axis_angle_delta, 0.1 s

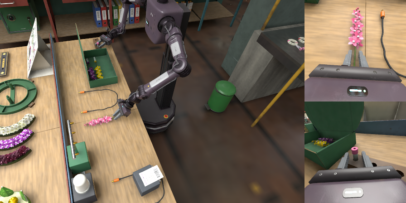R 484 -325 48, 85 50 -18, 50 -86 0, 40. L 525 466 19, 67 1 -74, 0 -100 0, 20. Base. Camera 680 1289 1187, -29 -57 -76, -93 35 9

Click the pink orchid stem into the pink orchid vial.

right position: 0.0 0.0 0.0; rotation: -0.25 -0.94 -0.24 0.1; gripper: 0.0
left position: 0.0 0.0 0.0; gripper: 0.0
base: 0.0 0.0 0.0
